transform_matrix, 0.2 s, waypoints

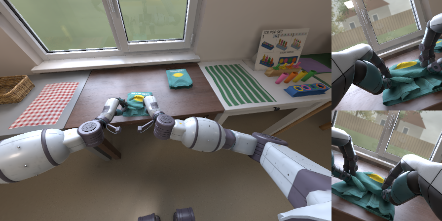R 677 46 46, 56 28 -78, 81 0 58, 0, tips 23 52 152, 31 70 155, 6 67 153. L 689 175 44, 56 -30 -77, -81 0 -59, 0, tips 22 -53 152, 30 -71 155, 6 -68 153. Base. Head -8 52. Camera 228 -11 562, 61 -9 -79, -14 -99 0
right matrix: -0.166 0.811 0.561 0.677 0.959 0.002 0.282 0.046 0.228 0.585 -0.779 0.046; gripper: 0.000; thumb: 0.023 0.052 0.152; index: 0.031 0.070 0.155; middle: 0.006 0.067 0.153
left matrix: -0.179 -0.809 0.559 0.689 -0.954 0.003 -0.300 0.175 0.241 -0.587 -0.773 0.044; gripper: 0.000; thumb: 0.022 -0.053 0.152; index: 0.030 -0.071 0.155; middle: 0.006 -0.068 0.153
base: 0.000 0.000 0.000
head: -0.140 0.906

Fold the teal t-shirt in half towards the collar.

right matrix: -0.167 0.809 0.564 0.676 0.960 0.002 0.281 0.046 0.226 0.588 -0.776 0.045; thumb: 0.022 0.061 0.148; index: 0.030 0.061 0.152; middle: 0.006 0.065 0.152
left matrix: -0.179 -0.810 0.559 0.688 -0.954 0.004 -0.300 0.176 0.241 -0.587 -0.773 0.043; thumb: 0.023 -0.062 0.149; index: 0.030 -0.062 0.151; middle: 0.006 -0.066 0.152
head: -0.141 0.906
